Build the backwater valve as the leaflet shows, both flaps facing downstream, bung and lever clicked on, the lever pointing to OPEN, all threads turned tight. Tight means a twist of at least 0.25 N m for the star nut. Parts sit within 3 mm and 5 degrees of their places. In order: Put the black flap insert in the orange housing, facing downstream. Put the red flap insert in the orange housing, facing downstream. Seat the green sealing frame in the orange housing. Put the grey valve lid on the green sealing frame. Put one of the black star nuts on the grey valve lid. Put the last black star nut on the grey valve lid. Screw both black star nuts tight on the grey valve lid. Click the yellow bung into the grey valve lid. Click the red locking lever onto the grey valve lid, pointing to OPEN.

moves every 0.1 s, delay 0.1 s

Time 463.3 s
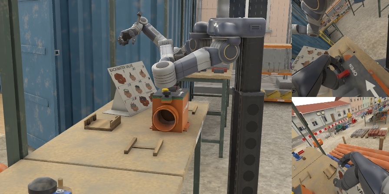C512 R473535789515557419402500481044t515517624i523576626m506576625r490540566l479539560e545557813 L535585714500600500473500404016t515469624i524438626m507437625r490460566l479461560e520556616

Lt500496500i500506500m500505500
Lt500496500i500501500m500505500
L500500498500500500500t500496499i499503499m499501499
Lt501490496i499506497m499504497r500500498l500499498
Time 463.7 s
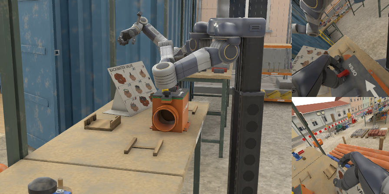C512 R473535789515557419402500481044t515517624i523576626m506576625r490540566l479539560e545557813 L535586714500600500473500404011t515467625i524441626m507441626r490460566l479461560e520557615

Lt502484494i498510496m499507496r500500497l501500497
L501499499m499508496
L501498499t501485495i498511497r500500497l501500497
Lr500500497
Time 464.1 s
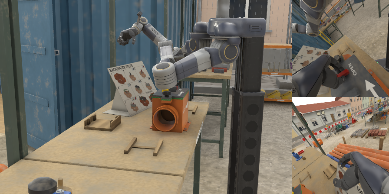C512 R473535789515557419402500481044t515517624i523576626m506576625r490540566l479539560e545557813 L535586714500600500473500404009t515465624i524441626m506441625r490460563l479461557e520557615

L501497499m500508497l500500497
Lr500500497l500500498
hold
Li498510496r500499497l500499498
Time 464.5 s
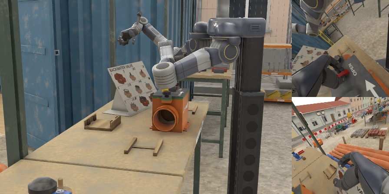C512 R473535789515557419402500481044t515517624i523576626m506576625r490540566l479539560e545557813 L535586714500600500473500404009t515465624i524442626m506441625r491460559l479461554e520557615

hold
L501500499
Lr499499499l500499499
hold
L501499499
